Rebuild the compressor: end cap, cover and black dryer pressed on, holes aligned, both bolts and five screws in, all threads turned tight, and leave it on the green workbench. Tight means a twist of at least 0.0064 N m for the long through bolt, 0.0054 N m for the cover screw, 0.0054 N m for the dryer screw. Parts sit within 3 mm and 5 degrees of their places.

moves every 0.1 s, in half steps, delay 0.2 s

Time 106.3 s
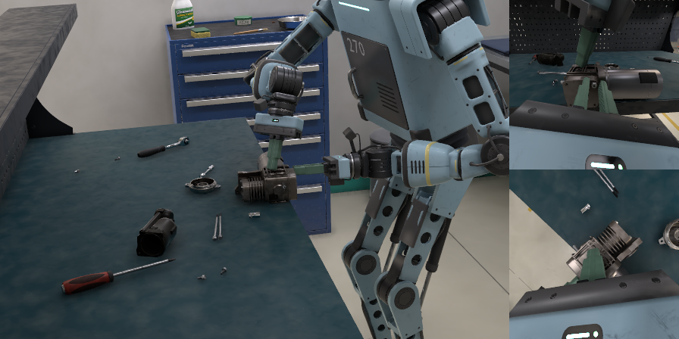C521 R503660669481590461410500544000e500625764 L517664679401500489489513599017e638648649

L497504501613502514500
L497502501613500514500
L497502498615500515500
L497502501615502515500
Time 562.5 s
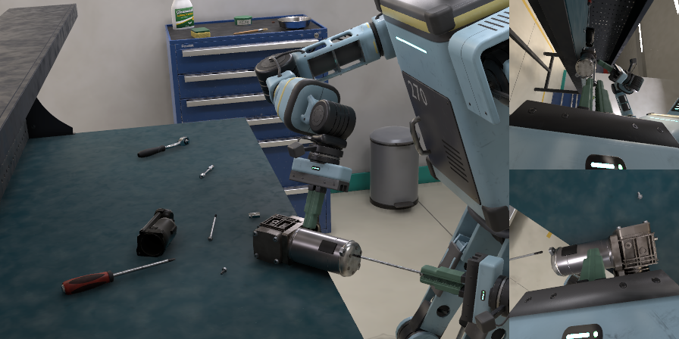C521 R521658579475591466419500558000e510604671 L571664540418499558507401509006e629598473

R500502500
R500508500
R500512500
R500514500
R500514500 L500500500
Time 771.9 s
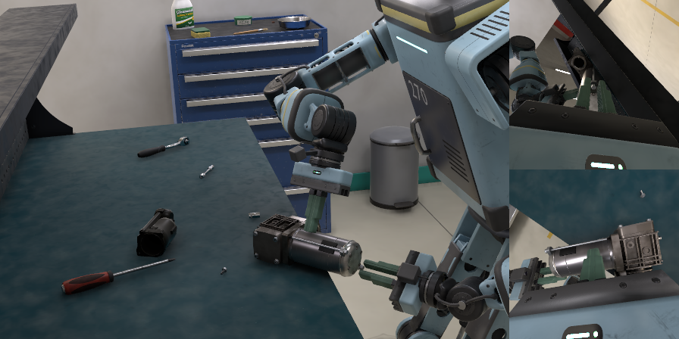C521 R521661580475590464418500557000e515616673 L548680575418500558456565438013e649639511

L498498499515500490486
L498502499465500523500
L498504496425500551500
L498504496410498561500
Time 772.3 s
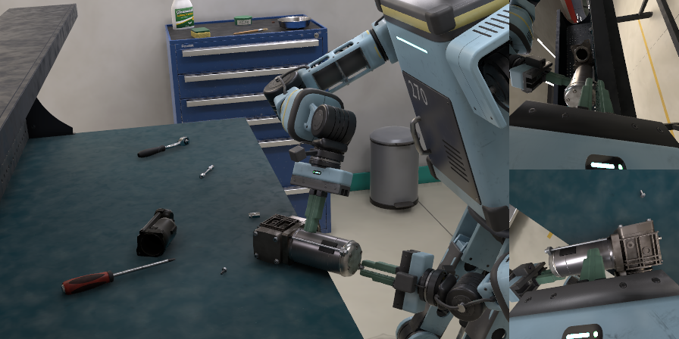C521 R521661580475590464418500557000e515616673 L548679576419500558477592468006e646638507

L498504496414498558500
L498502496445500537500
L498502499485500510510
L500500500535500477507
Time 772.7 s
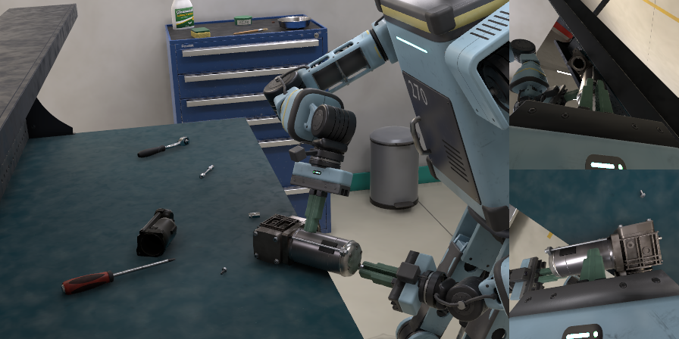C521 R521661580475590464418500557000e515616673 L548680575419500558447540426006e650640513

L501498503575500449500
L500496500590500439500
L500496500588500443500
L500498500557500464500
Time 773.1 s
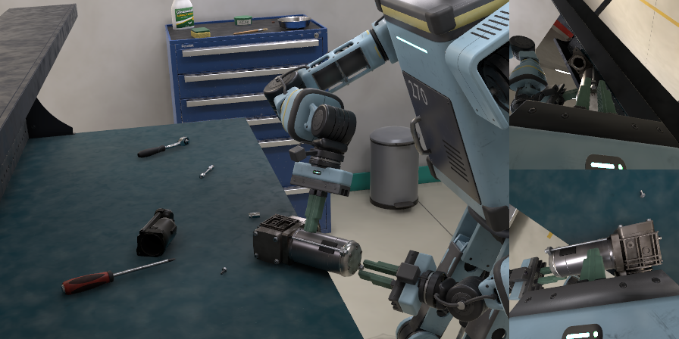C521 R521661580475590464418500557000e515616673 L548680575419500558456566439013e649639510

L498500499515502490486
L498502499465500523500
L497504498426500549500
L498504496409500560500e526510539
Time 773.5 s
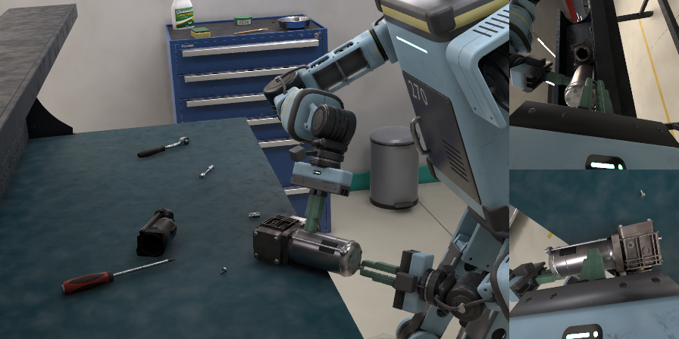C521 R521661580475590464418500557000e515616673 L548679576419500558477592468006e646638507

L498504496412498557500
L498504499446498535500
L498502499483500513500
R500522500
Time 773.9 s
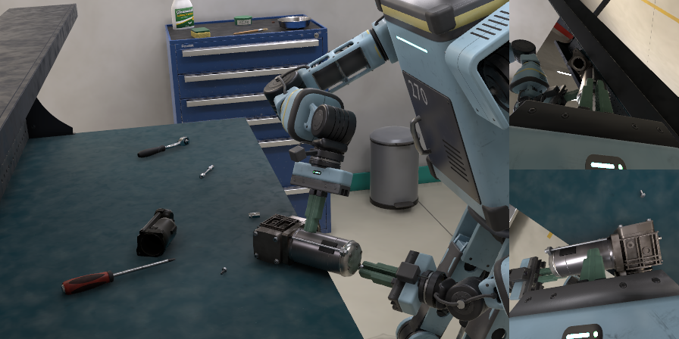C521 R521661580475590464418500557000e515616673 L548680575419500558448546428006e650640513

L500502500501500498500
hold
hold
L500500500539500474510
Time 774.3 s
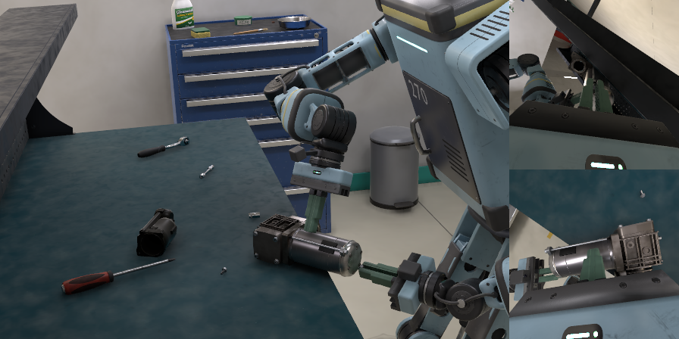C521 R521661580475590464418500557000e515616673 L548680575419500558446537424006e651640514

L501500503577502448507
L501500503592502439500
L500498500586502442500
L500498500554502465500
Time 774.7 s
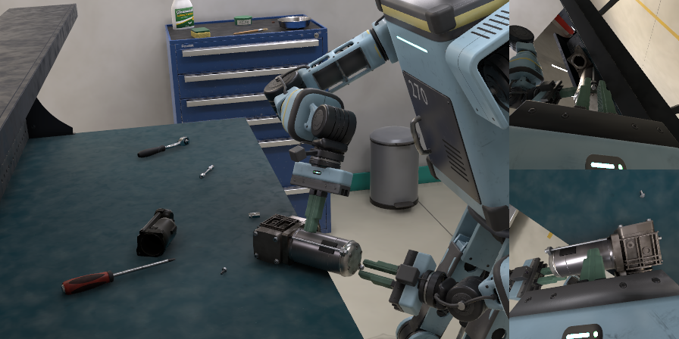C521 R521661580475590464418500557000e515616673 L548680576419499558460574445013e649639511

L498500499512500491486
L499502497465498523500
L498504496426498549500
L498506496409500560500
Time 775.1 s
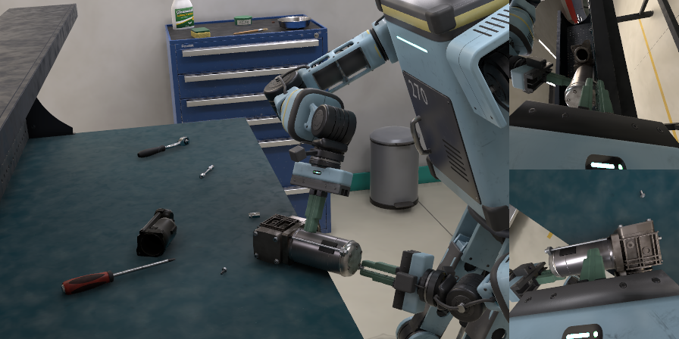C521 R521661580475590464418500557000e515616673 L548679576419499558476592468007e646638506

L498504496412500557500
L498502496445498537500
L499502497487498511510
L500500500535500477507
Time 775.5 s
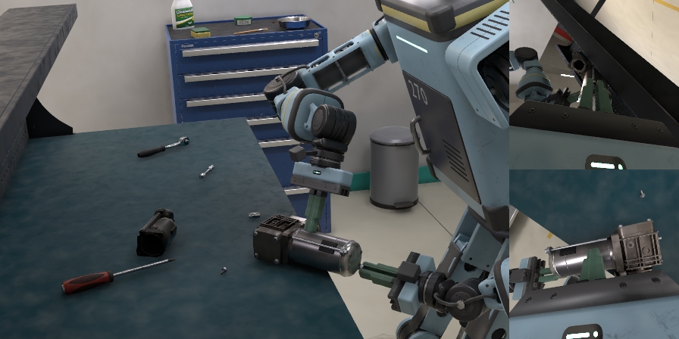C521 R521661580475590464418500557000e515616673 L548680575419500558446540426006e650640512

L502498501575502449500
L499496502590502439500
L497498501586500442500
L498498499555500463500
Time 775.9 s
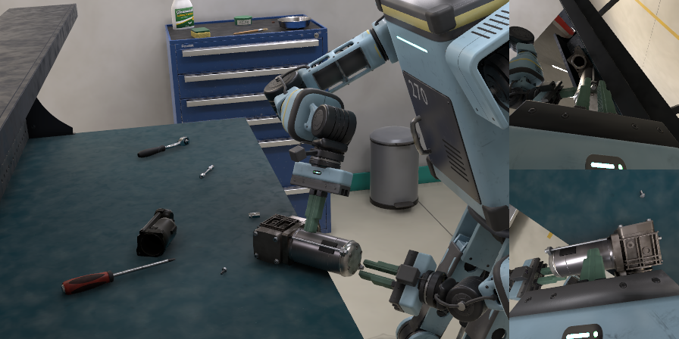C521 R521661580475590464418500557000e515616673 L548680575419500558460573445013e649639510

L500500500515500490486
L498502499465500523500
L499506497426500549500
L498506496410498561500
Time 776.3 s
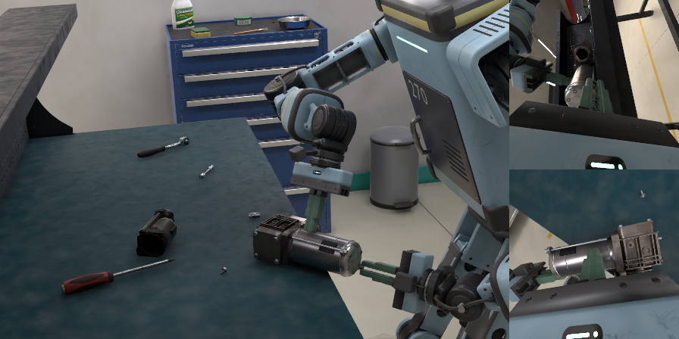C521 R521661580475590464418500557000e515616673 L548679576419499558472588462006e646638507

L498506496412498557500
L499504497443500536500
L499502497485500510510
L500502500536500475507
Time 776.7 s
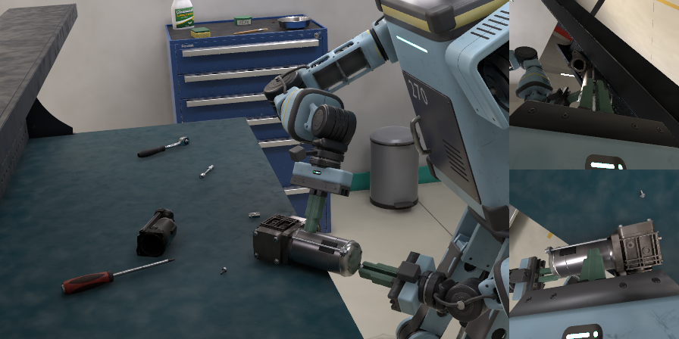C521 R521661580475590464418500557000e515616673 L548680575419499558446540426006e650640512

L502500501575500449500
L499496502590502439500
L499496502586502442500
L498498499555500463500
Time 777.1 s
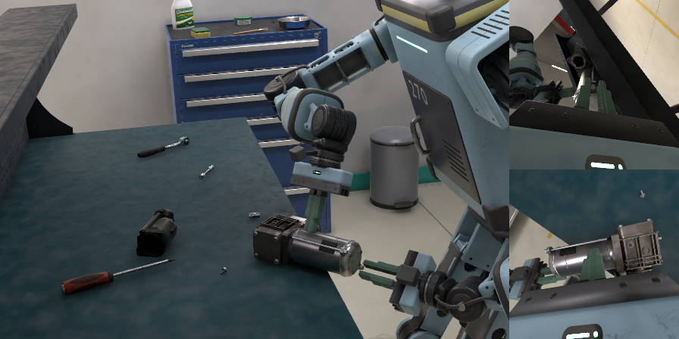C521 R521661580475590464418500557000e515616673 L548680575418500558460573444013e649639510

L498500499515500490486
L498502499467500524500
L498506496426500549500e523510532
L498506496409498560500
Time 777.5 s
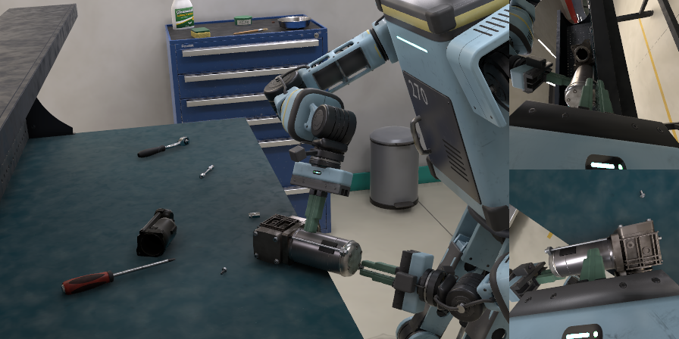C521 R521661580475590464418500557000e515616673 L548679576419499558472588462006e646638507

L498506496412498557500
L499504497445498537500
L498502499486500508510
L500502500536500475507
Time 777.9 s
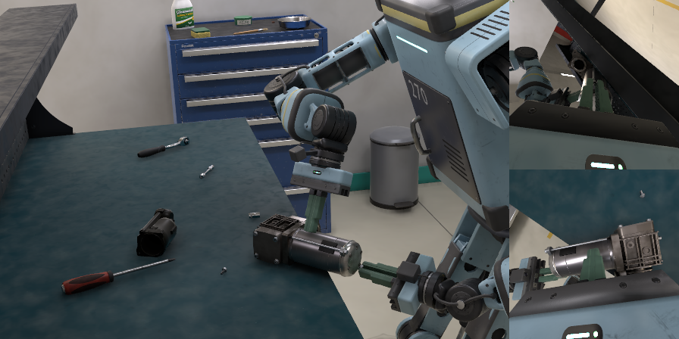C521 R521661580475590464418500557000e515616673 L548680575419499558446537425006e651640514

L502500501575500449500
L499496502590502439500
L499496502586502442500
L500498500556500461500
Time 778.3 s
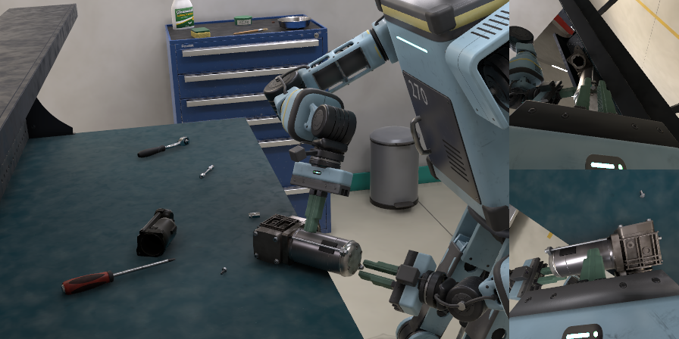C521 R521661580475590464418500557000e515616673 L548680576419499558465580451013e647639509

L498500499515500490486
L498502499467500524500
L498504496426500549500
L498504496409498560500
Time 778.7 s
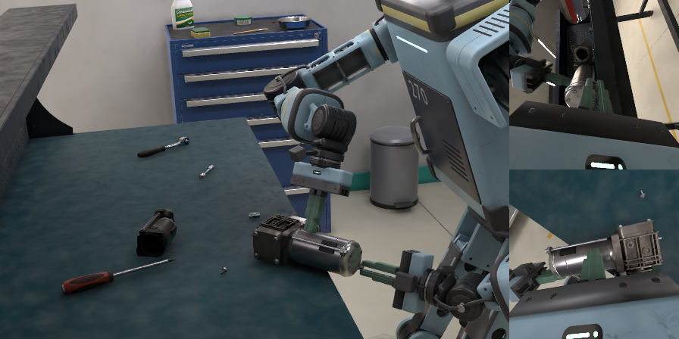C521 R521661580475590464418500557000e515616673 L548679576419499558472588462006e646639507

L498504496414498558500
L498504496446500535500
L498502499481500512500
hold
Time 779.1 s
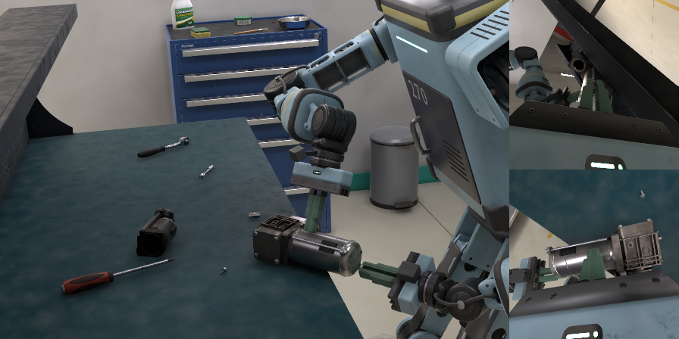C521 R521661580475590464418500557000e515616673 L548680575419500558446538425006e650640513

hold
L500500500539500474510
L501500503577500448507
L501498503592500439500
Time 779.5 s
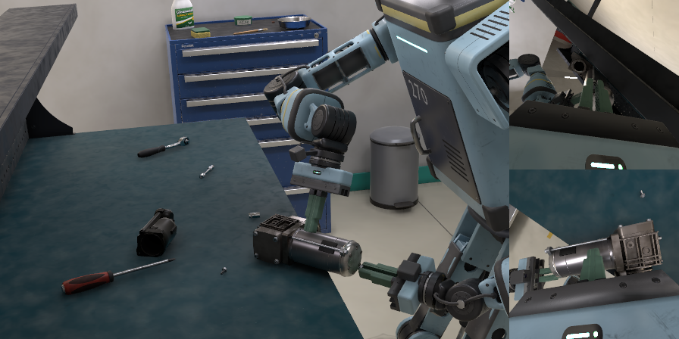C521 R521661580475590464418500557000e515616673 L548680575419499558449549429010e650640512

L500496500586502442500
L498498499554502465500
L498500499514500492486
L498502499465500523500
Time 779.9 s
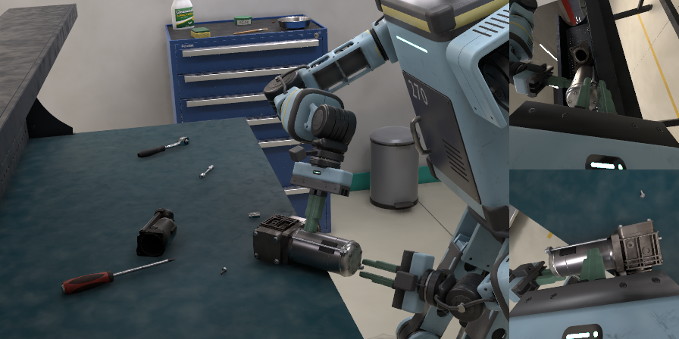C521 R521661580475590464418500557000e515616673 L548679576419499558479594472013e645638506

L499506497426498549500
L498506496410498561500
L498504496412498557500
L499504497443498536500
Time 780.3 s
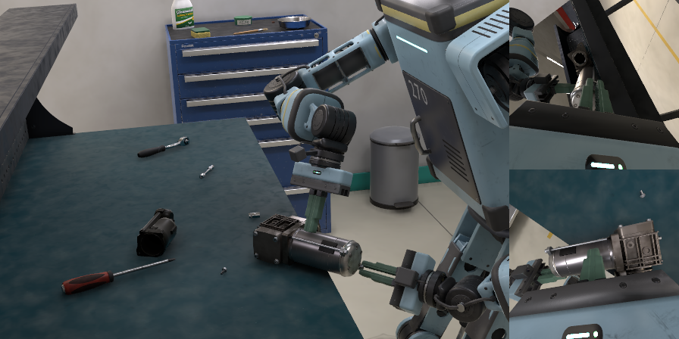C521 R521661580475590464418500557000e515616673 L548680576418499558458570442006e647639509

L501502498485500510510
L502500501536502475507
L502498501575502449500
L497498501591500438500
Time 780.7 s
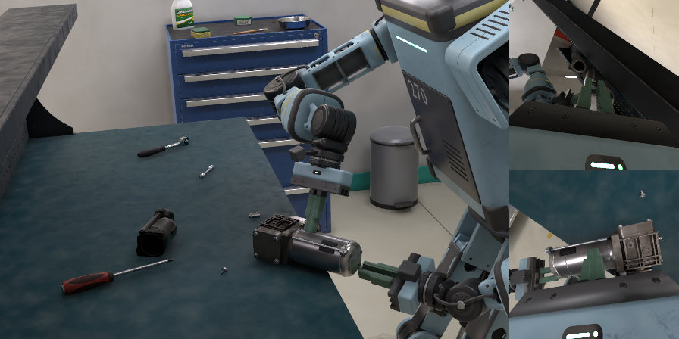C521 R521661580475590464418500557000e515616673 L548680575419499558447541426016e650640513

L497498501589500441500
L500498500557500464500
L499500497515500490486
L498502499465500523500e513504517
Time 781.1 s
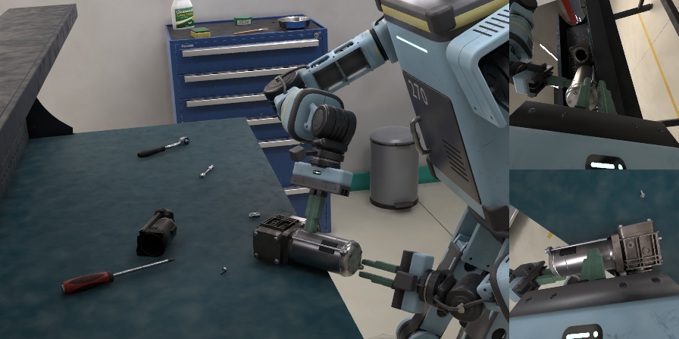C521 R521661580475590464418500557000e515616673 L548680576418499558479594472013e645638506

L498506496424500550500
L498506496408498561500
L498504496412498557500
L498504496446498535500
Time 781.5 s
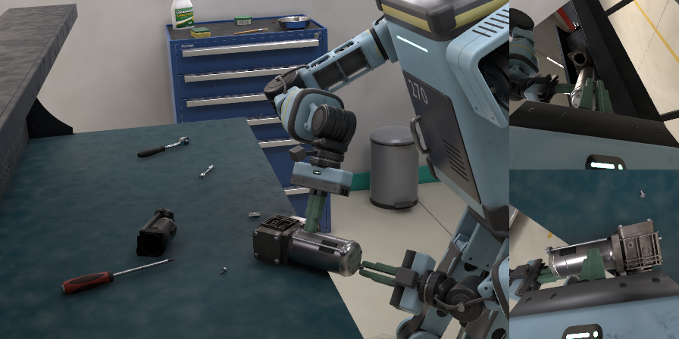C521 R521661580475590464418500557000e515615673 L548680575419499558454562436006e649640511

L498502499486500508510
L500500500533500476507
L501498503574500451500
L499498502591502440500
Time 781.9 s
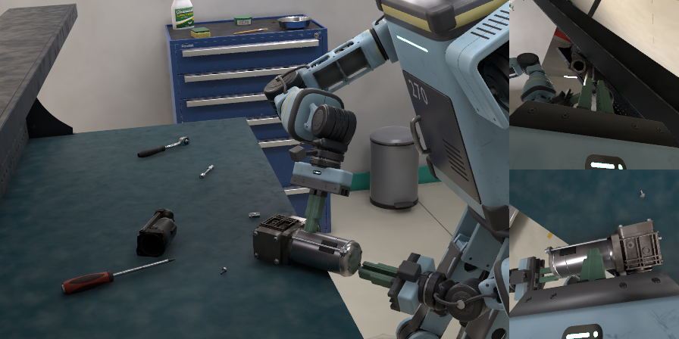C521 R521661580475590464418500557000e515615673 L548680575418500558449549429013e650640512

L498498499589502441500
L498498499555502463500
L500500500515500490486
L498502499465498523500
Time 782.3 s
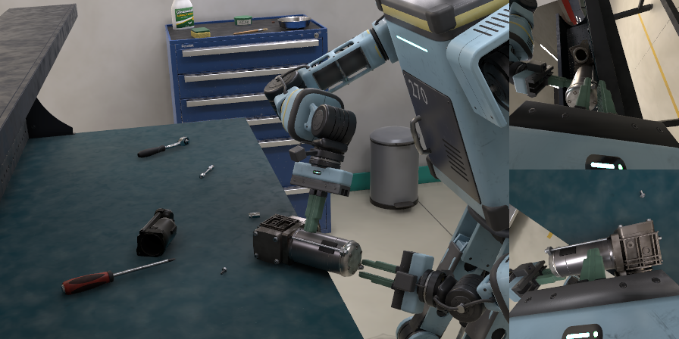C521 R521661580475590464418500557000e515615673 L548680576419499558478593470013e646638507

L499506497425498548500
L498506496409500560500
L498504496412500557500
L499504497445498537500
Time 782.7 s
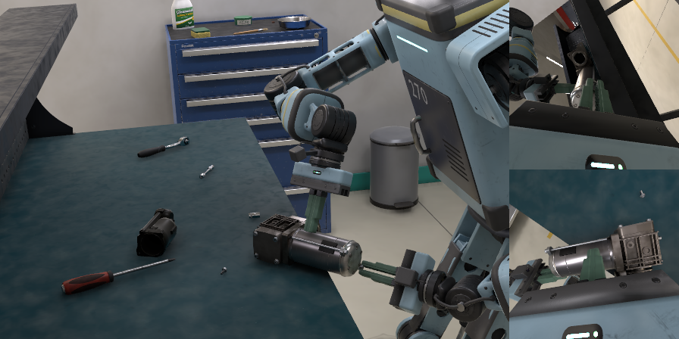C521 R521661580475590464418500557000e515615673 L548680575418499558458570442006e647639509

L501502498485498510510
L500502500536500475507
L502500501576502450500
L500496500591502440500
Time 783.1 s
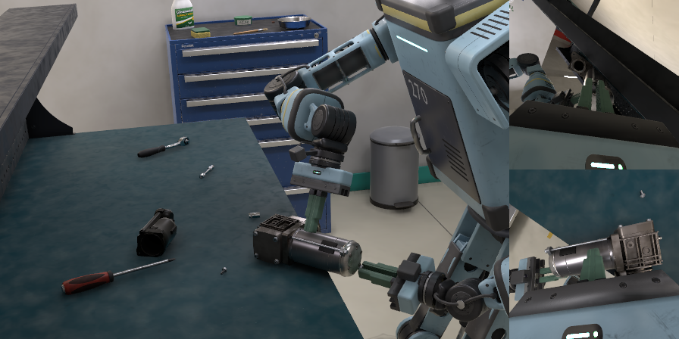C521 R521661580475590464418500557000e515616673 L548680575418499558449549429013e650640512

L499496502587502440500
L497498501555502463500
L498500499515500490486
L499502497465500523500e517506519
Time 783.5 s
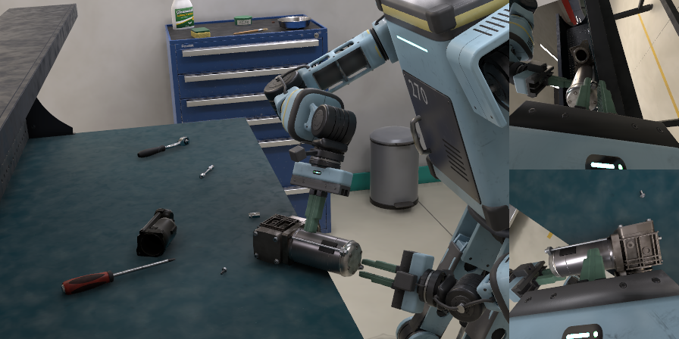C521 R521661580475590464418500557000e515615673 L548679576419499558479594472013e645638506

L498504496426498549500
L498504496410498561500
L498504496412498557500
L499504497446498535500
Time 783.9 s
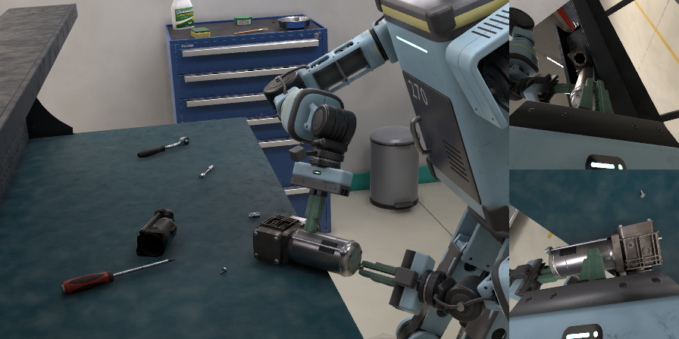C521 R521661580475590464418500557000e515616673 L548680575419499558454562437006e649640511

L499502497481498512500
hold
hold
L502502501540502472510
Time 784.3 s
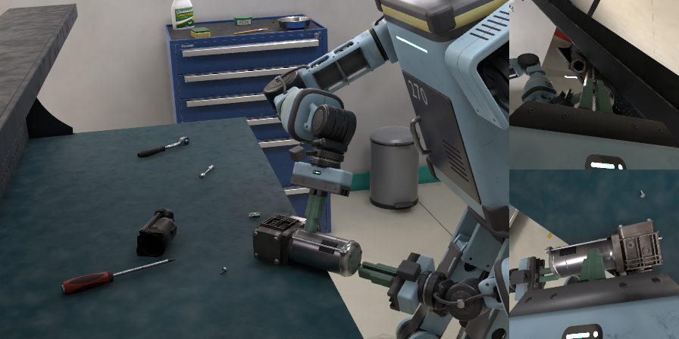C521 R521661580475590464418500557000e515616673 L547680575418499558446537424006e651640514

L503500502578502447507
L502498501590502439500
R500520500 L500498500585502444500
L500498500555500463500
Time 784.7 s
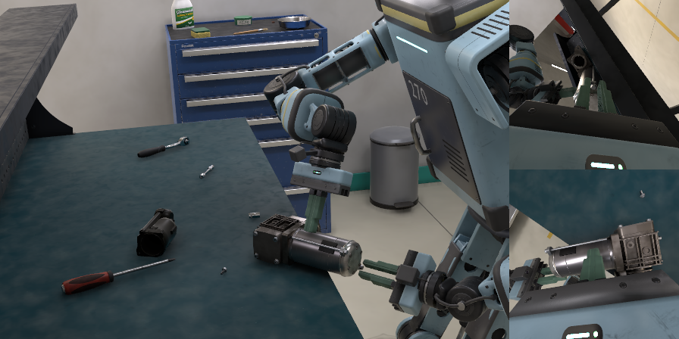C521 R521661580475590464418500557000e515616673 L548680576419499558465580452013e647639509

L498500499515500490486
L498502499465500523500
L498506496425500551500
L498506496408498561500
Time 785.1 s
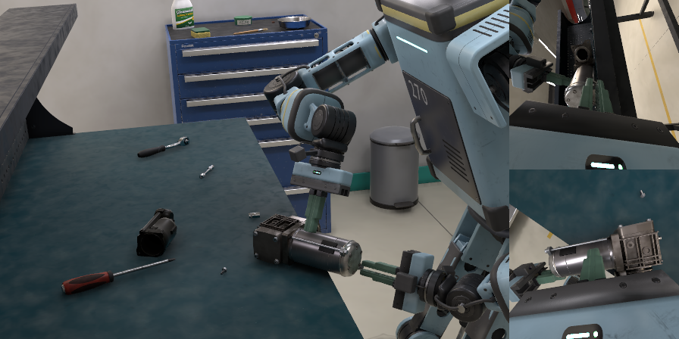C521 R521661580475590464418500557000e515616673 L548680576419499558472589463006e646639507

L498504496412498557500
L499502497445498537500
L500502500485500510510
L502500501535500477507
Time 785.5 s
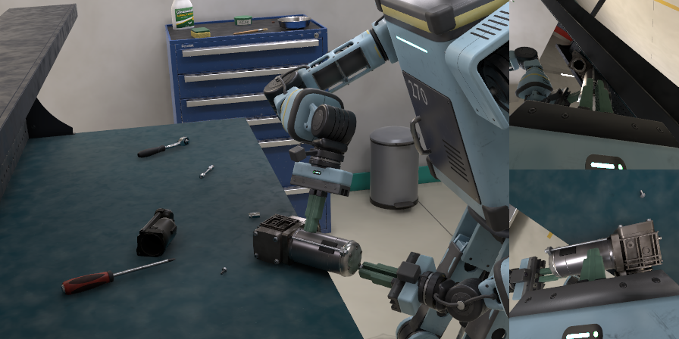C521 R521661580475590464418500557000e515616673 L548680575419499558446538425006e650640513

L500498500575500449500
L499496502592502439500
L499496502589502441500
L498500499555500463500
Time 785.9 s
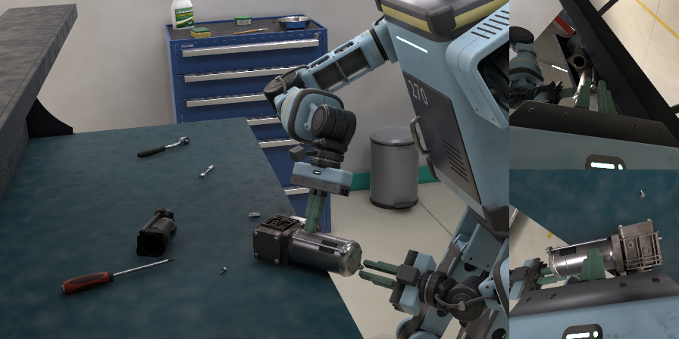C521 R521661580475590464418500557000e515616673 L548680576419499558465580452013e647639508

L498500499513500489486
L498502499465500523500
L499506497425500551500
L498506496410498561500
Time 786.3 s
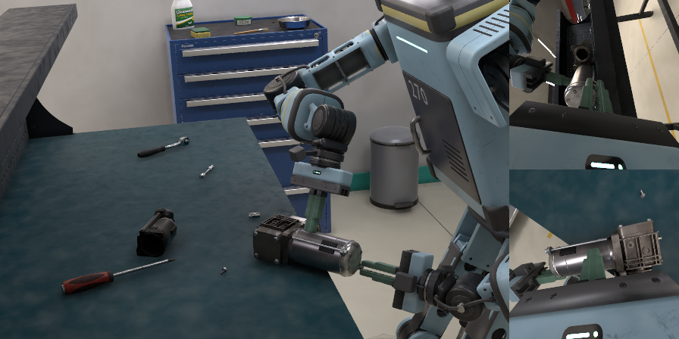C521 R521661580475590464418500557000e515616673 L548679576419500558477592468006e645638506

L498504496414498558500
L499504497443500536500
L501502498485500510510
L502500501535500477507
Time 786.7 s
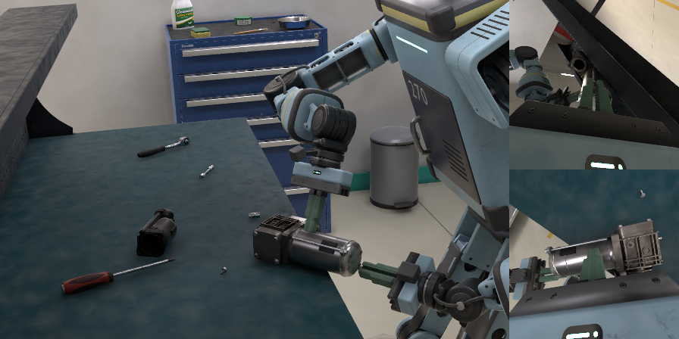C521 R521661580475590464418500557000e515616673 L548680575419499558446540426006e650640512

L502498501575502449500
L499496502591502438500
L497498501587502440500
L500500500555500463500
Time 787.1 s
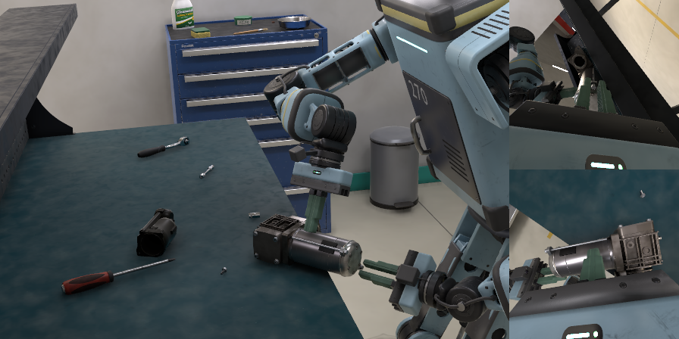C521 R521661580475590464418500557000e515616673 L548680576419499558465580452013e647639508

L501500498515500490486
L498502499465500523500
L498504496426498549500
L498504496410498561500e529510541
